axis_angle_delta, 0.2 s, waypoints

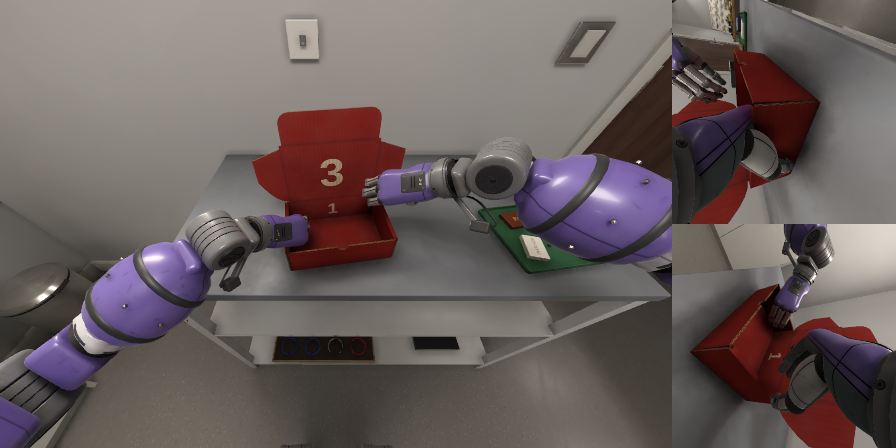R 552 -109 107, 64 7 -76, -6 100 4, 32, tips 15 23 124, 21 71 125, 4 70 125, -13 71 122. L 531 112 22, 71 20 -68, -17 98 12, 4, tips 14 -38 124, 21 -58 124, 4 -57 125, -12 -56 121. Base. Head 0 48. Camera 178 0 443, 67 0 -74, 0 -100 0

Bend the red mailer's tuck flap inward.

right position: -0.2 0.6 3.0; rotation: 0.53 0.27 -0.80 9.4; gripper: 2.6; thumb: 0.0 0.1 0.0; index: 0.1 0.0 0.0; middle: 0.0 -0.1 0.0; ring: 0.0 -0.1 0.0
left position: 0.1 0.2 -0.5; rotation: 0.39 -0.92 0.05 0.8; gripper: 0.0; thumb: 0.4 -2.5 -1.1; index: -0.1 1.0 -0.4; middle: 0.0 0.8 -0.3; ring: 0.1 0.2 -0.1
base: 0.0 0.0 0.0
